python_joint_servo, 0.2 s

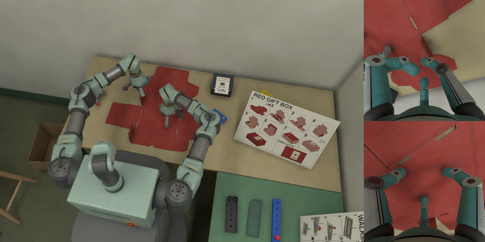R joints 80 15 -96 75 -125 94 93, 550 -53 777, -1 1 -100, -51 86 1, 85, tips 0 -51 146, 44 25 147, -44 25 146. L joints 83 17 -81 57 -130 107 96, 632 120 867, 0 -9 -100, -1 100 -9, 10, tips 0 0 147, 17 -9 109, -17 -10 108. Torso joints 313. Base. Camera -200 -277 2163, 47 10 -88, 21 -98 0
right.servo_j([1.396, 0.258, -1.683, 1.313, -2.178, 1.641, 1.616])
right.gripper.move(0.085)
right.move_thumb(0.000, -0.051, 0.146)
right.move_index(0.044, 0.025, 0.147)
right.move_middle(-0.044, 0.025, 0.146)
left.servo_j([1.451, 0.297, -1.421, 1.002, -2.264, 1.875, 1.676])
left.gripper.move(0.010)
left.move_thumb(0.000, 0.000, 0.147)
left.move_index(0.017, -0.009, 0.109)
left.move_middle(-0.017, -0.010, 0.108)
torso.move(0.313)
base.move(0.000, 0.000, 0.000)

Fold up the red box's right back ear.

right.servo_j([1.375, 0.254, -1.691, 1.307, -2.197, 1.619, 1.632])
right.gripper.move(0.084)
right.move_thumb(0.000, -0.050, 0.146)
right.move_index(0.039, 0.026, 0.147)
right.move_middle(-0.047, 0.025, 0.147)
left.servo_j([1.451, 0.293, -1.421, 0.991, -2.263, 1.873, 1.670])
left.move_index(0.016, -0.009, 0.109)
left.move_middle(-0.017, -0.010, 0.109)
